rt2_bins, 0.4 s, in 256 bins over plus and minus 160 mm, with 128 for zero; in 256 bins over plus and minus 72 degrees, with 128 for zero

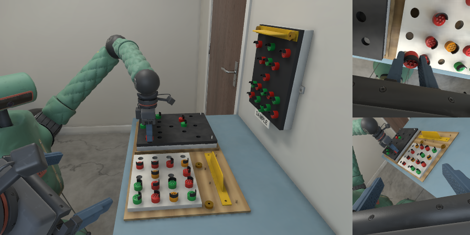R 493 -567 310, 43 81 -40, 73 -57 -37, 110. L 600 -90 126, 1 -1 -100, 0 -100 1, 26. Base. Camera 617 -887 561, 9 91 -41, 99 -10 1

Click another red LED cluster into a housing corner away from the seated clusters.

0 128 128 128 128 128 128 0 120 194 124 128 128 128 222 128 128 128
